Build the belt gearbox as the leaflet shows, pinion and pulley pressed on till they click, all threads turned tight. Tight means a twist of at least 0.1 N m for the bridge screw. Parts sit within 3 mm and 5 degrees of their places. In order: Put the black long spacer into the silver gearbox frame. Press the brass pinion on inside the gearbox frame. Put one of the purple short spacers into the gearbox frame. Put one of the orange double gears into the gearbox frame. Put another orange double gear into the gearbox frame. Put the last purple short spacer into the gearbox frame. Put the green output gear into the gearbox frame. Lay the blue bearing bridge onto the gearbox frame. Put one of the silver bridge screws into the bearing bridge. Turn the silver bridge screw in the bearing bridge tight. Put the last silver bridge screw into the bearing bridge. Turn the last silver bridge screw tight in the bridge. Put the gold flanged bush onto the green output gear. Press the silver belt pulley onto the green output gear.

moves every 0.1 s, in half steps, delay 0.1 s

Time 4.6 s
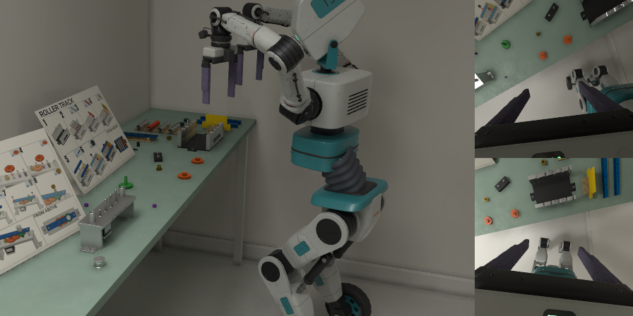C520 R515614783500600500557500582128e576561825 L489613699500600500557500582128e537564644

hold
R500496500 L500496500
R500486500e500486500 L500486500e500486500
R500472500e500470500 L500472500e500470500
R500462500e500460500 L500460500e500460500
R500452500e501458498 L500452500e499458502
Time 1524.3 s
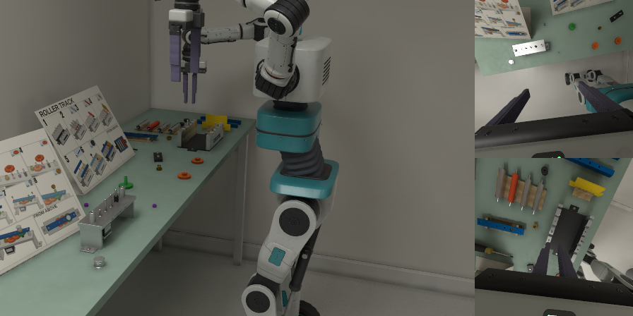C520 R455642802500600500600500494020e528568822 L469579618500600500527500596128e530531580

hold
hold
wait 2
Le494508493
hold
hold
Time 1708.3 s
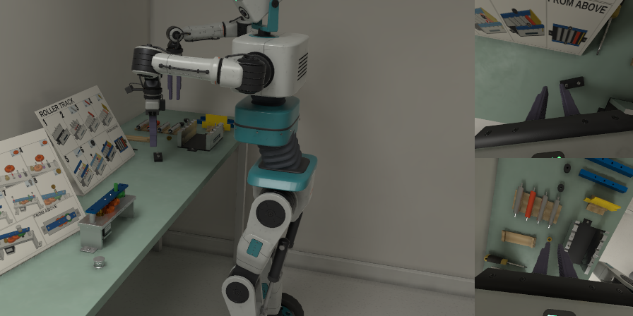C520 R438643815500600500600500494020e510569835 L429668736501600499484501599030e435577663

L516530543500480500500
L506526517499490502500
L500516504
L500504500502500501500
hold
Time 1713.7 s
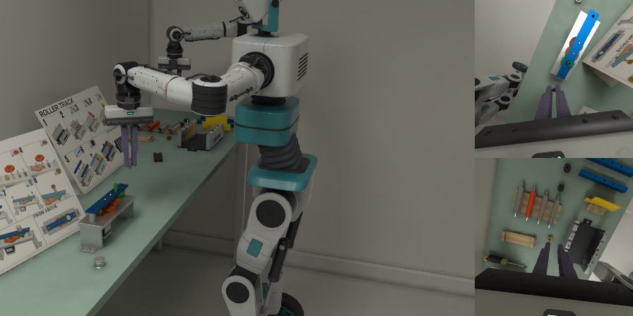C520 R438642815500600500600500494020e510568835 L428647622501600501408501461010e488583577

L469500409497464501500
L471500409497464501500e509510499
L470500407497464501500e504506500
L470500407497464501500e497500501
L469500409498464499500e490494505
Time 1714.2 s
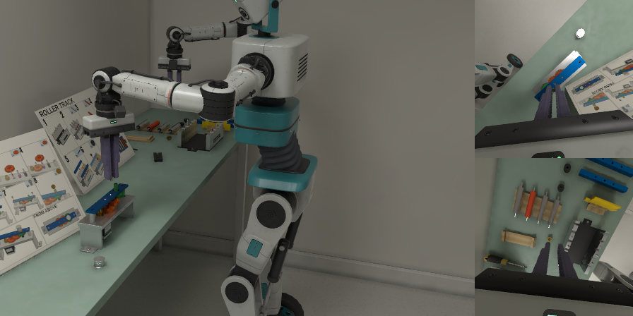C520 R438643815500600500600500494020e510569835 L420646596500600500428500431010e491585576

L469504413498466499500
L474518430497472501500
L482532448497478503500
L489534472
L497528492
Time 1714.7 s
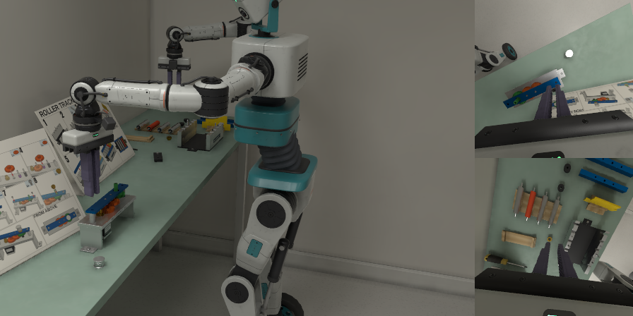C520 R438642815500600500600500494020e510569835 L413650575501600500451500413010e487583577

L500516500500500500500
L499506502
hold
hold
hold
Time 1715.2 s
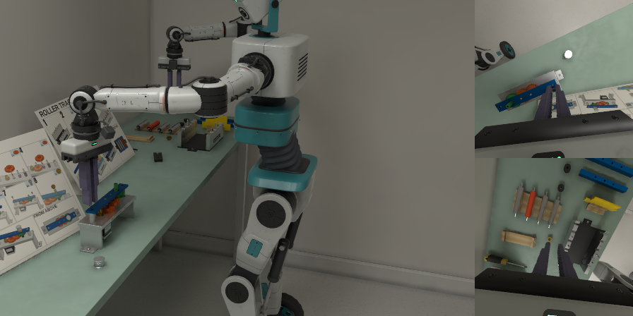C520 R438642815500600500600500494020e510569835 L412654574501600500452500412010e487583577

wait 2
L504504500
L510508497
L509510499
L502508501
L500510500
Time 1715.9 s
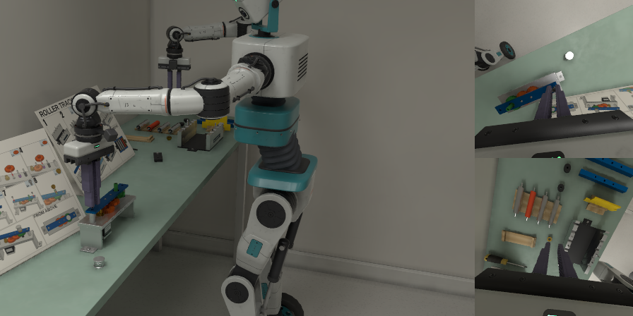C520 R438642815500600500600500494020e510569835 L414656574501600500452500412010e488584577

L500510500
L500506500
L500502500
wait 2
L500504500
L500508500
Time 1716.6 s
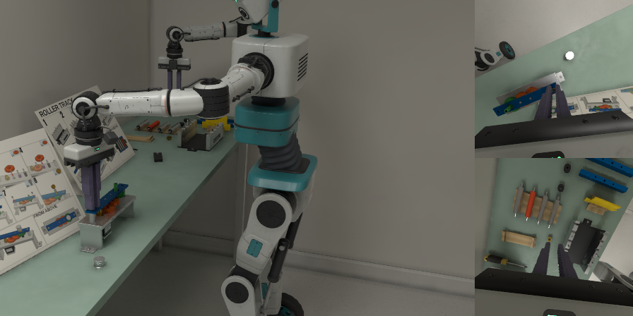C520 R438642815500600500600500494020e510569835 L414658574501600500452500412010e488584577

hold
hold
L502504501502544501500
L502504501502588501500
L502504501501602498500
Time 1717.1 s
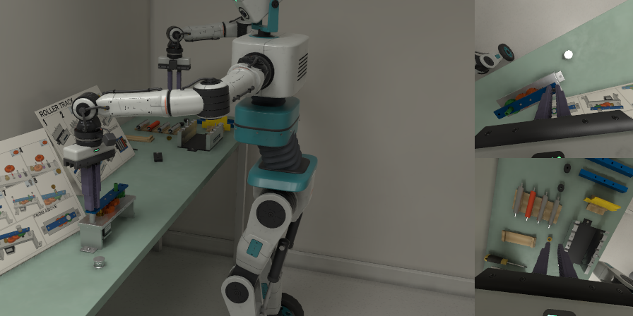C520 R438643815500600500600500494020e510569835 L414658574500600500440500420010e489584577

L502504501501604498500
L502504501501606498500
L502504501501606498500
L504504501501606498500
L504502501501604498500
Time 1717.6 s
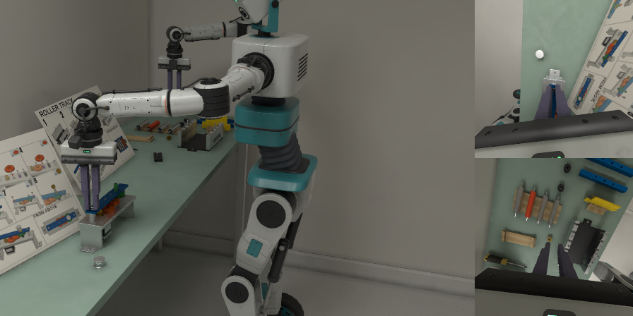C520 R438643815500600500600500494020e510569835 L413658574500600500400500506010e488584577

L504502501501604498500
L504502501501606498500
L504502501501606498500
L506502502499604497500
L506502502498604499500
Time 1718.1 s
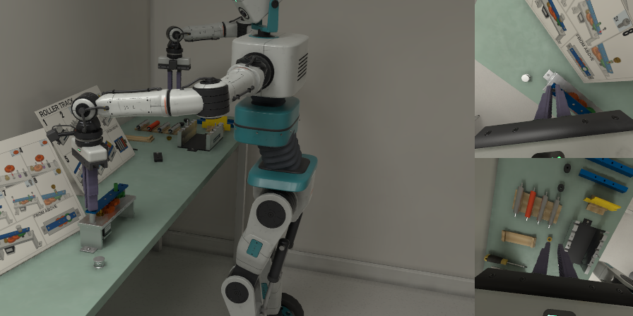C520 R438643815500600500600500494020e510569835 L413658574500600500452500588010e488583577

L506502500501606498500
L506502500501606498500
L504502500499604497500
L504502500499604497500
L505502498499604497500
